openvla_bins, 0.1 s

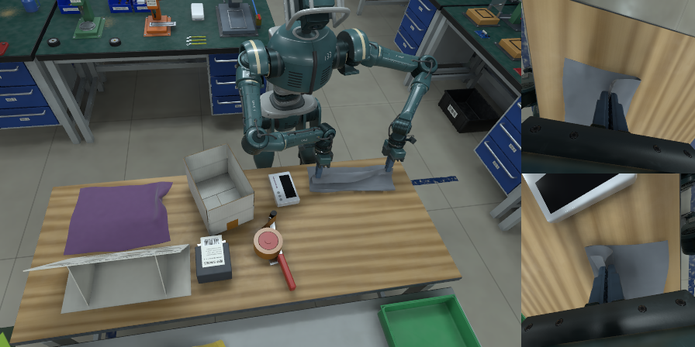R 248 5 1418, -4 80 59, -12 -60 79, 2. L 563 -22 1455, -3 80 60, 11 60 -79, 3. Base. Camera 1167, 5 -61 -79

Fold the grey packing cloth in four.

127 127 133 125 129 127 0 127 127 134 127 128 128 13 128 128 128
